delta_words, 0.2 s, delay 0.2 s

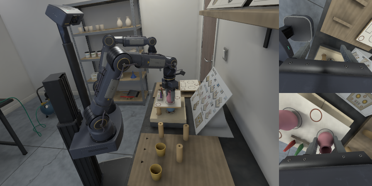R 136 477 847, 0 100 0, 39 0 -92, 45. L 70 408 1193, 1 99 -10, 99 0 10, 90. Base. Camera 644, -5 45 89, 99 12 0

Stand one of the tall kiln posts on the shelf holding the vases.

R right 0 tipaway 0 open 15 L right 0 B500500500
